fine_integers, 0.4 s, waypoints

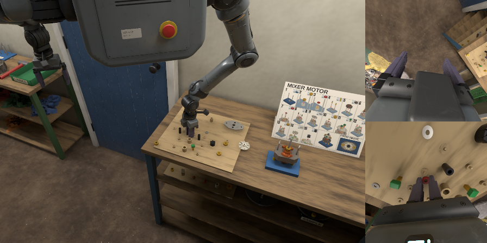R 233 -197 21, 0 0 -100, -97 -23 0, 18. L 318 388 385, 0 0 -100, 0 -100 0, 94. Base. Camera -754 51 995, 74 -16 -66, -22 -98 -1
23309,-19674,2094,24635,-19468,-19,1795,31766,38818,38454,31415,-10,1,9400,0,0,0

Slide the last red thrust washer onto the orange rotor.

22226,-21099,7764,24631,-19469,-18,1327,31793,38831,38469,31415,-8,1,9400,2,-4,-1
